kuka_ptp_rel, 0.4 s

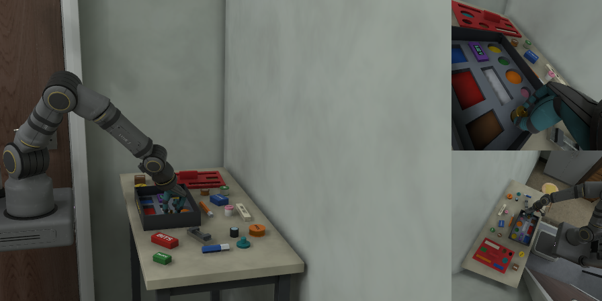R joints 54 33 45 116 2 21 -36, 467 -23 38, -21 11 -97, 93 34 -16, 10, tips 14 23 104, 13 55 105, 5 38 52. Torso joints 510. Base. Camera 222 -1632 703, 24 93 -28, 97 -24 1

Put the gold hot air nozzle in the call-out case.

PTP_REL {A1 6.86, A2 2.86, A3 5.23, A4 3.35, A5 1.27, A6 -5.57, A7 -5.33}
GRIP(0.0)
